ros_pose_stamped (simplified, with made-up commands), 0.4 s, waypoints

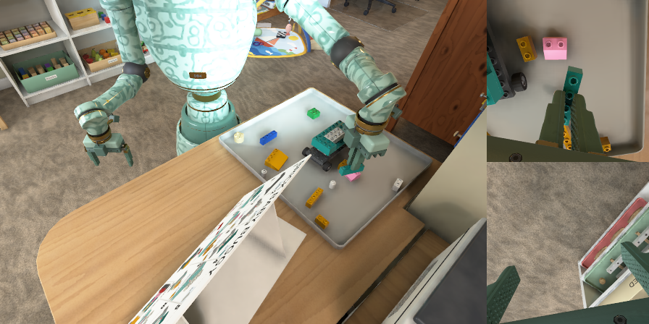R 372 -294 668, 0 0 -100, 0 100 0, 110. L 545 453 879, 3 1 -100, 95 30 3, 9. Base. Camera 1057 169 1440, -67 0 -74, -2 100 1
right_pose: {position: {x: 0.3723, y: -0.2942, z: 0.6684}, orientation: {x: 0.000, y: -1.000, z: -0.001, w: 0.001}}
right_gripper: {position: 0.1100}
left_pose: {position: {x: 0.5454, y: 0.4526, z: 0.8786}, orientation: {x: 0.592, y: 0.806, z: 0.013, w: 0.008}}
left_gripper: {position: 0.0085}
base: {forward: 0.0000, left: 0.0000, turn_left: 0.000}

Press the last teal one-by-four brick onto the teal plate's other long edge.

right_pose: {position: {x: 0.3719, y: -0.2943, z: 0.6686}, orientation: {x: 0.000, y: -1.000, z: 0.000, w: 0.000}}
left_pose: {position: {x: 0.4518, y: 0.4491, z: 0.9060}, orientation: {x: 0.424, y: 0.906, z: 0.005, w: 0.005}}
left_gripper: {position: 0.0000}
